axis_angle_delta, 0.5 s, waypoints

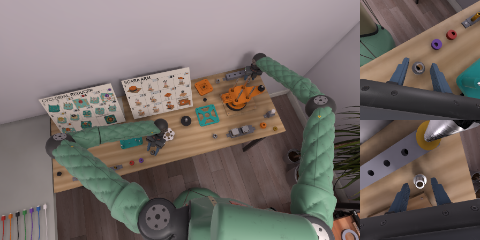R 1007 -248 56, 0 0 -100, 8 -100 0, 46. L 423 377 54, -56 26 -79, 43 90 0, 46. Base. Camera 170 178 1329, 35 3 -94, 8 -100 0

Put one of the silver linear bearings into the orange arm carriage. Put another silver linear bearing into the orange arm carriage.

right position: 0.0 0.0 -1.3; rotation: -0.08 -1.00 0.00 0.4
left position: 0.0 0.0 -1.2; rotation: -0.19 -0.98 -0.03 0.1
